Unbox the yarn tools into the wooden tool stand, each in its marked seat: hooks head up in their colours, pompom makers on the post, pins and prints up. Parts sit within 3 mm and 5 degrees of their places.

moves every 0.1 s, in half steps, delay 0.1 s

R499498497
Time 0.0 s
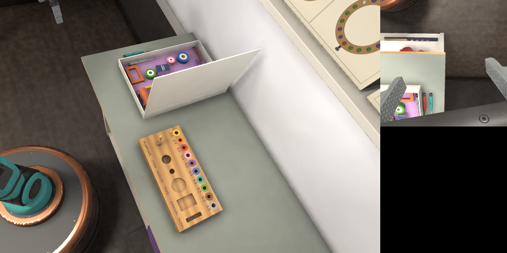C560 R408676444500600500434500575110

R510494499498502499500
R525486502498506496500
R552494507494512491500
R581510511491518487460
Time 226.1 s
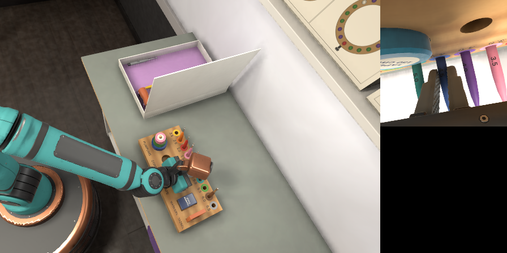C560 R548726328577550540454500589012

hold
hold
R497498501500500500500
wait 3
R497496501
hold
hold
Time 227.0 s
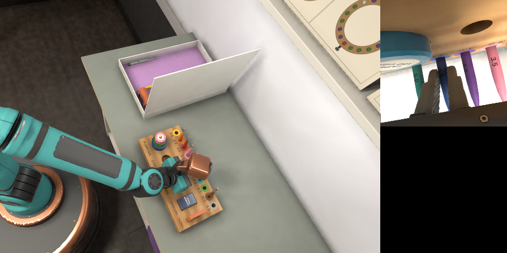C560 R548726328578549540454500589012

hold
R497496501500500500508
hold
hold
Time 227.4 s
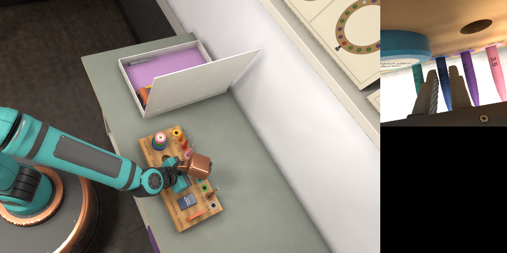C560 R548726328577549540454500589020

hold
R494496499
R480490490
R461480483501502503500
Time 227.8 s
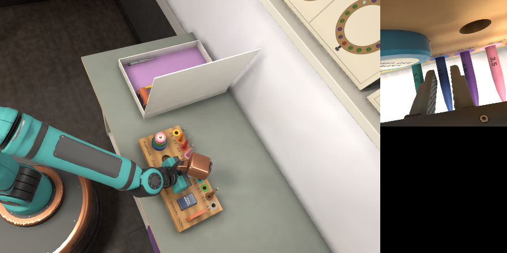C560 R547726328577549540454500589020

R436468478504506509500
R415464482505514518500
R403464493507520523500
R401470507506524525500
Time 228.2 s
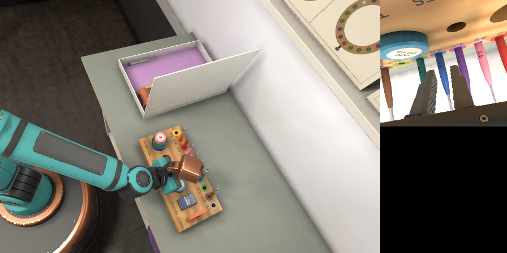C560 R537721325576553538459495591020

R408478518506526525500
R416484525507526523500
R424488530505524522500
R431490535504524519500
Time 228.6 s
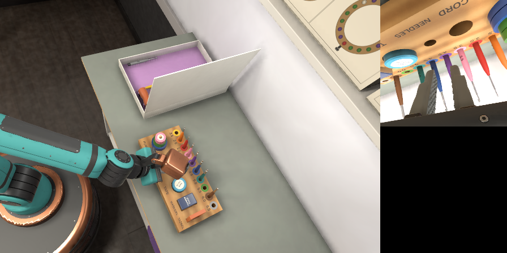C560 R522718328573562529474487596020

R436492538504522519500
R441492538504522517500
R444492540504522517500
R446494541504524517500
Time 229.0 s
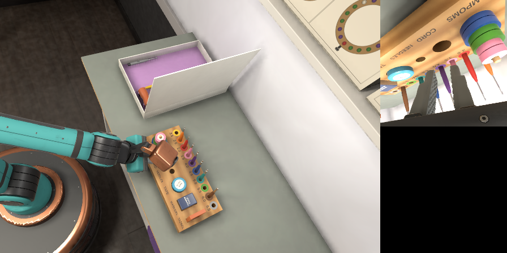C560 R511717334569570521488482598020

R446494544504526517500
R446494549504528517500
R446494556504528517500
R444494564505532518500
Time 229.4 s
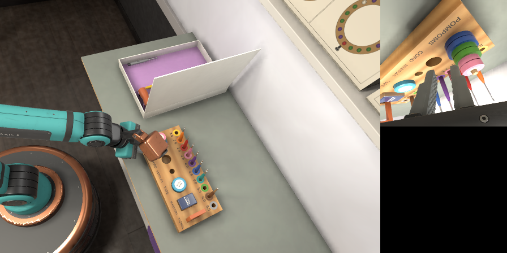C560 R502716342564576512504480598020

R443496573504536519500
R443498583504540519500
R444498593504542519500
R449498600504542519500
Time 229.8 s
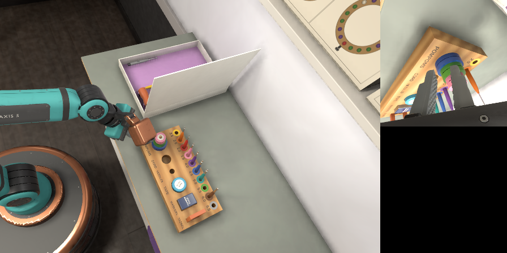C560 R492716354558582501527480594020

R453498605503544521500
R460500609502544520500
R468502612502546520500
R475502614500546519500
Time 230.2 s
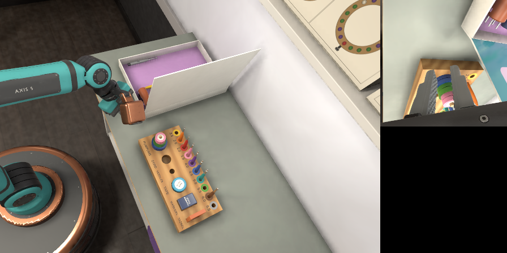C560 R484715372548587489552482584020

R487502619500546519500
R496504623500546519500
R511504625500546519500
R527506626500544519500
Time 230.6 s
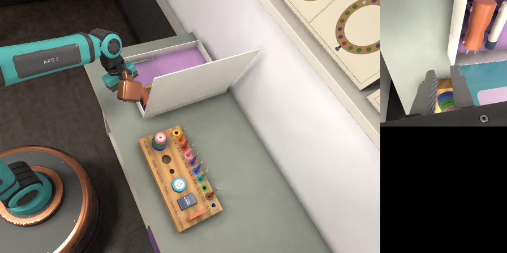C560 R482716392535591477574488566020

R547508624501538517500
R566512617502532515500
R585516605503520514500
R598520592507510511500
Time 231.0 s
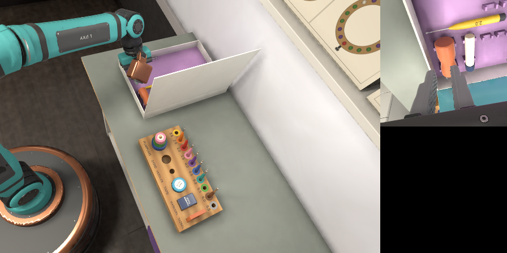C560 R490717413520594471587496549020

R610526574510504511500
R613530557509500508500
R605536540507500507500
R589538527507500504500
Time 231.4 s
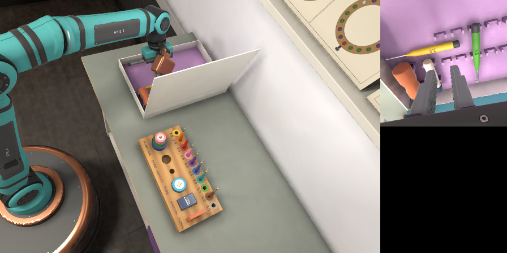C560 R509722425513596474589500546020

R567536518
R546530510
R525518506
hold
